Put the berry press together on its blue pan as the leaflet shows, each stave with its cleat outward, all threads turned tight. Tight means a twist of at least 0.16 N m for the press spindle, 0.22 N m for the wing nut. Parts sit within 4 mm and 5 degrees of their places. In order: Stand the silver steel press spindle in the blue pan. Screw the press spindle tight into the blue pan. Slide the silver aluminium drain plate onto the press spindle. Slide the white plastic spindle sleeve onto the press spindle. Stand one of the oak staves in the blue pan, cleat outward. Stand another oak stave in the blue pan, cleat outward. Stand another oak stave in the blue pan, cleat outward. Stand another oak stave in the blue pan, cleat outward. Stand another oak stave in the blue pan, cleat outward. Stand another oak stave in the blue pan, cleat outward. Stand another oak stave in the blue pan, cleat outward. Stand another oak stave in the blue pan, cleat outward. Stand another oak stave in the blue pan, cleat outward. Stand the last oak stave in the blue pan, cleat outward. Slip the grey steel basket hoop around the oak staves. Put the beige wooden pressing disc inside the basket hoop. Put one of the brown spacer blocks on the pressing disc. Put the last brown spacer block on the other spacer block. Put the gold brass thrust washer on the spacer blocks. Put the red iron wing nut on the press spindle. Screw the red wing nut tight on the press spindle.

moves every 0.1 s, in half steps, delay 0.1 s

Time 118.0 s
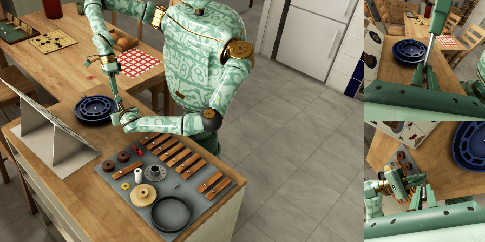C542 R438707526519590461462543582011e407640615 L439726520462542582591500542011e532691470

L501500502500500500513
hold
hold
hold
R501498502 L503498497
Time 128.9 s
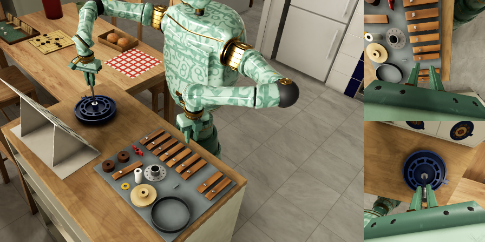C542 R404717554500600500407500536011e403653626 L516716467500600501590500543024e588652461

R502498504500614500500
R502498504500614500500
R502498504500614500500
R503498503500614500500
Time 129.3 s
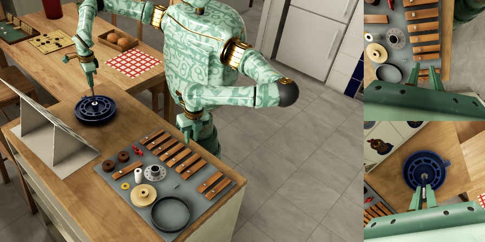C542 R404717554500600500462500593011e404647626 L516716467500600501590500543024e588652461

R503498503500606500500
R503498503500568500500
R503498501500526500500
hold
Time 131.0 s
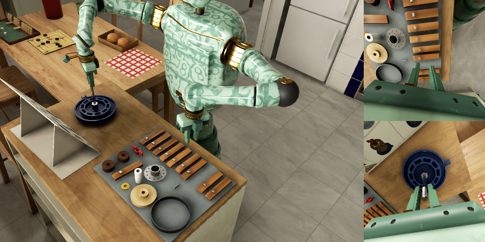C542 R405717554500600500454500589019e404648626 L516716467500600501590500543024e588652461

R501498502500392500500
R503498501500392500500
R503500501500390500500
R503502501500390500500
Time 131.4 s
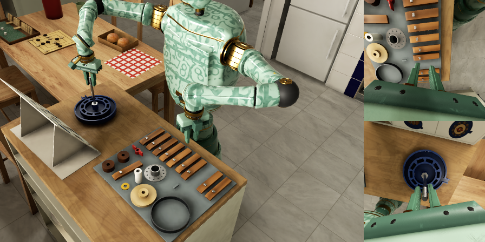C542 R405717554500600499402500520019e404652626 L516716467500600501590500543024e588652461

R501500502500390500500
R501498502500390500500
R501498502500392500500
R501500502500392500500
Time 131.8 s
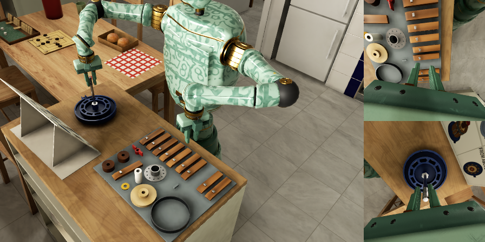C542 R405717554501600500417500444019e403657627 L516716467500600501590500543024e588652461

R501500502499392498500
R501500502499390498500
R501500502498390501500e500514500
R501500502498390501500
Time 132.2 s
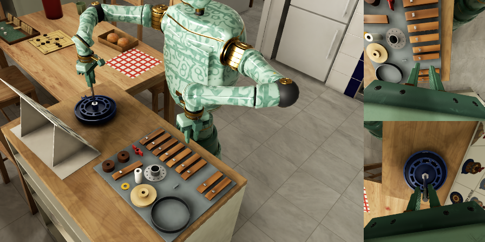C542 R405717554502600500481500402019e403661627 L516716467500600501590500543024e588652461

R501500502500390500500
R501500502500390500500
R500500500500390500500
R500500500500398500500
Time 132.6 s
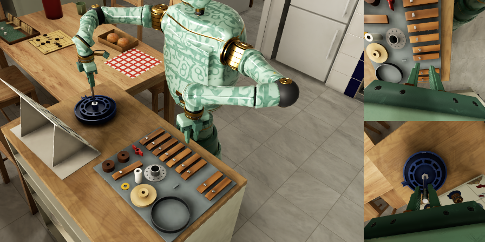C542 R405717554501600501557500418019e403665627 L516716467500600501590500543024e588652461

R501498502500436500500
R501498502497474499500
hold
R500500500500500500481
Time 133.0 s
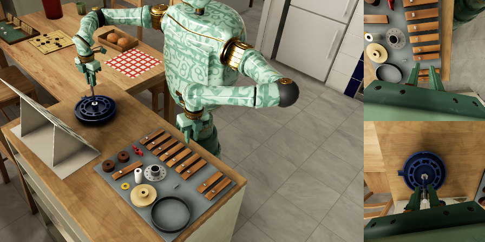C542 R405717555501600500584499446019e403668627 L516716467500600501590500543024e588652461

hold
hold
hold
R500500500500508500500
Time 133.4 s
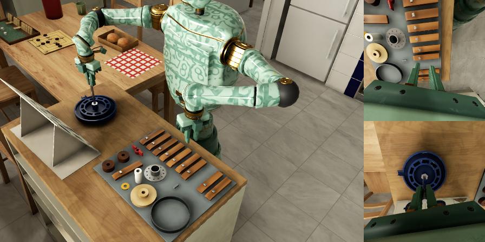C542 R405717554501600501584500446011e403668627 L516716467500600501590500543024e588652461

R500500500500546500500
R500500500500588500500
R500500500500608500500
R500500500500612500500
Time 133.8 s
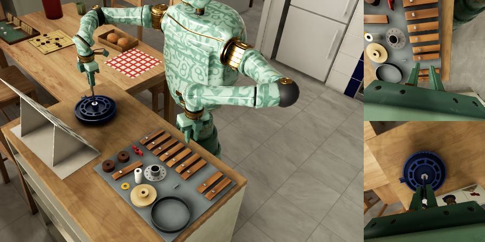C542 R405717554501600500555499416011e403666627 L516716467500600501590500543024e588652461

R500500500502612499500
R499500503502614499500
R499500503502614499500
R499500503502614499500
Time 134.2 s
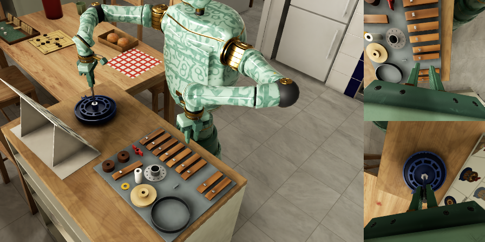C542 R405717554501600499477500403011e403662627 L516716467500600501590500543024e588652461

R500500504502612499500
R500500504502614499500
R500500504502612499500e502472499
R501498506502614499500
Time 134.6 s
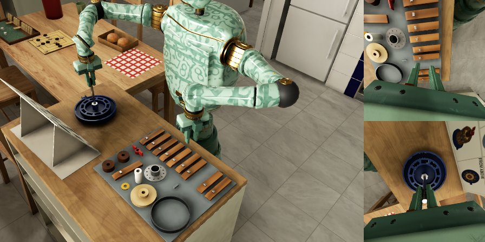C542 R405717553501600499414500449011e403658627 L516716467500600501590500543024e588652461

R501498506502612499500
R501498508502610499500
R503498507502612499500
R503498507501612497500
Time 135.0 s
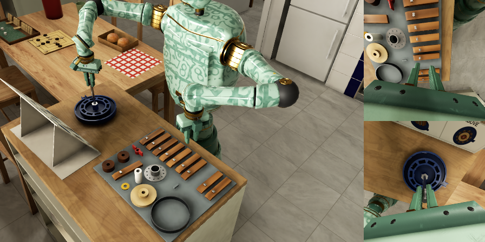C542 R404717553500600499402500518011e403653626 L516716467500600501590500543024e588652461

R505498506501614497500
R505498506501612497500
R507498506501612497500
R507498506501606497500
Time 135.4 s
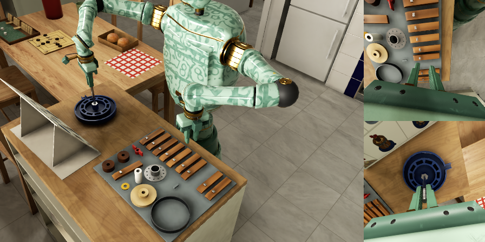C542 R404717554499600499454500589011e404648626 L516716467500600501590500543024e588652461

R506498504501566497500
R508498503501526497500
hold
hold
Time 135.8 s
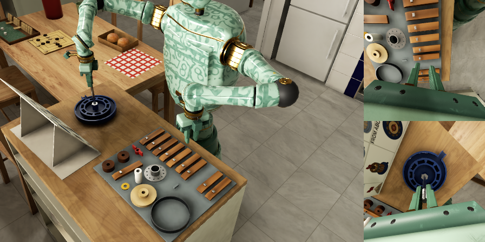C542 R404717554499600500493500600011e405645625 L516716467500600501590500543024e588652461

R503498501500500500500
hold
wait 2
R501498502500500500500
hold
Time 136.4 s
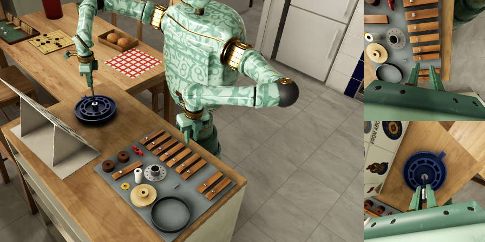C542 R404717554499600500493500600011e405645625 L516716467500600501590500543024e588652461

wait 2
R500498500500500500510
R500498500500500500508
hold
R504500500499470498500
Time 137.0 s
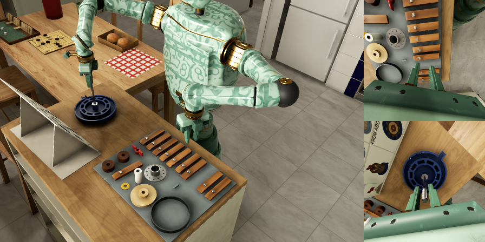C542 R404717554499600500493500600021e405645625 L516716467500600501590500543024e588652461

R507500501499426498500
R508500503499396498500
R505500502500388500500
R503500501500386500500
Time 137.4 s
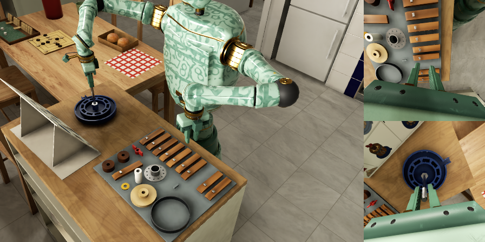C542 R405717554500600499451501587019e404649626 L516716467500600501590500543024e588652461

R500500500500386500500
R500498500500388500500
R503498501500388500500
R503500501500386500500
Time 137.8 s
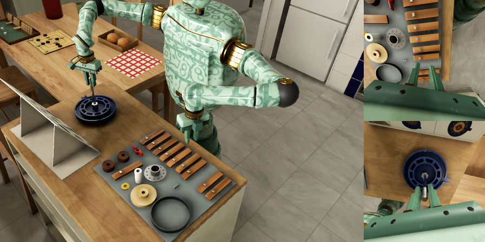C542 R405717554501600499403501524019e403654627 L516716467500600501590500543024e588652461

R501500502498386501500
R501500502498388501500
R501500502500388500500
R501500502500386500500e499514498
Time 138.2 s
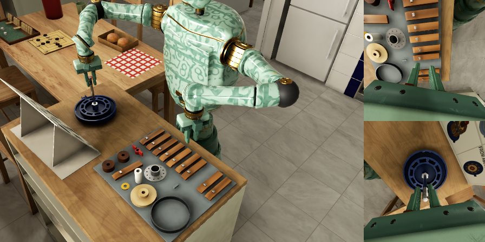C542 R405717554501600499416500446019e403658627 L516716467500600501590500543024e588652461

R501500502500386500500
R501500502500388500500
R501498502498386501500
R501498502497388499500
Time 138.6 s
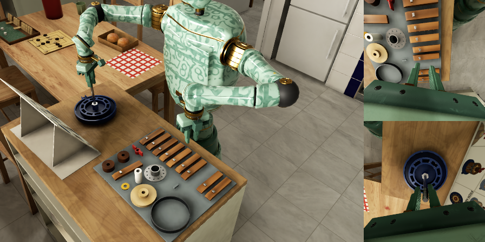C542 R405717554501600500482501402019e403662627 L516716467500600501590500543024e588652461

R501500502500388500500
R501500502500388500500
R500500500500386500500
R498500501500416500500
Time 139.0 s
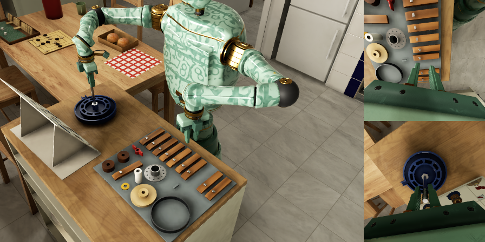C542 R405717554501600501560500420019e403667627 L516716467500600501590500543024e588652461

R501500502500460500500
hold
R502498499500500500481
R500500500
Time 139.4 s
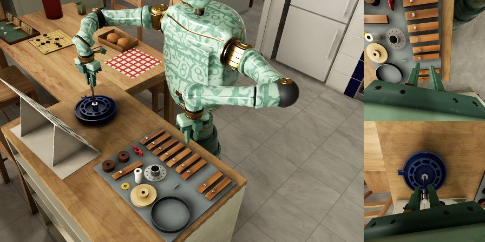C542 R405717555501600501585500448019e403669626 L516716467500600501590500543024e588652461

hold
hold
hold
R500500500500528500500
R500500500500572500500
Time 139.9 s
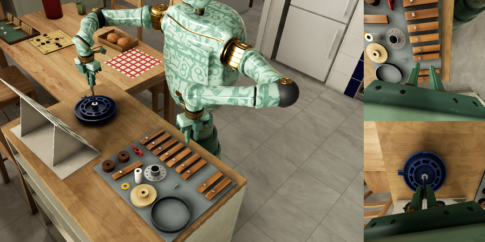C542 R405717554501600501585500448011e403669626 L516716467500600501590500543024e588652461

R500500500500602500500
R500500500500610500500
R500500500501612502500
R499500503501614502500
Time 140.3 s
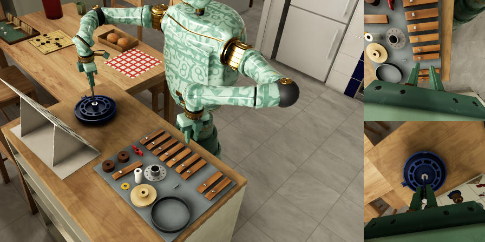C542 R405717554501600500538500408011e403666627 L516716467500600501590500543024e588652461

R499500503501612502500
R499500503503612501500
R499500503503612501500
R500500504503612501500
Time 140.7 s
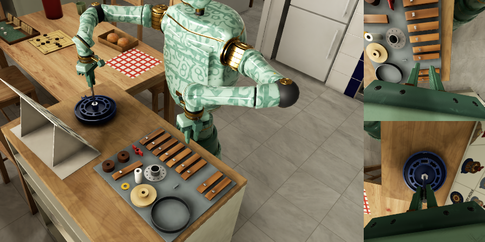C542 R405717553501600499459500409011e403661627 L516716467500600501590500543024e588652461

R500500504503612501500
R501500506502614499500
R501500506502614499500e502472495
R501498506502614499500
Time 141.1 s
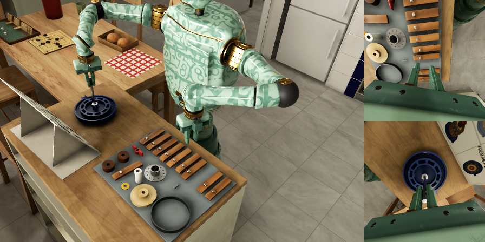C542 R405717553501600498410500457011e403657627 L516716467500600501590500543024e588652461

R503498507504612498500
R503498507504612498500
R503498507504612498500
R505498506501614497500
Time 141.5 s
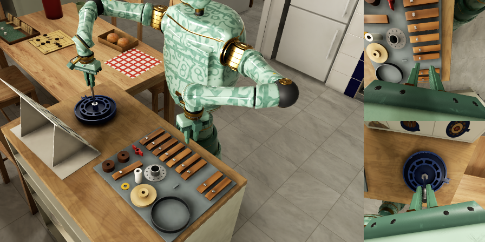C542 R404717553500600498411500545011e404652626 L516716467500600501590500543024e588652461

R505498506501612497500
R507498506501610497500
R506498504501584497500
R506498504501542497500
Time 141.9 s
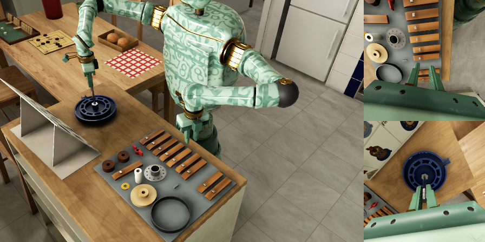C542 R404718554499600499472500596011e404648626 L516716467500600501590500543024e588652461

hold
hold
R503498501500500500500
hold
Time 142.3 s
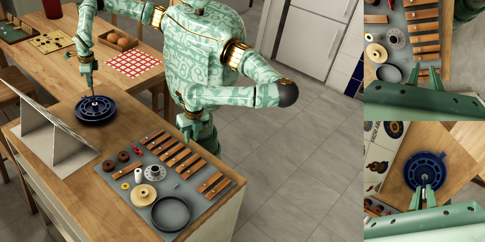C542 R404718554499600500490500600011e405646625 L516716467500600501590500543024e588652461

hold
hold
R501498502500500500500
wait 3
R500498500500500500510
R502498499500500500508
